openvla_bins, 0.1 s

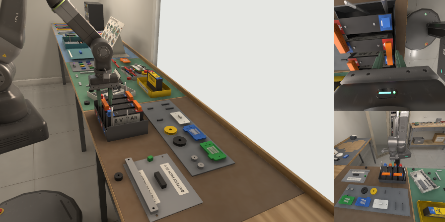R -262 -37 1003, -7 87 48, -89 16 -42, 32. Base. Camera 1433, 8 -87 -48

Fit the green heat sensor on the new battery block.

130 118 123 128 131 130 74 128 128 128
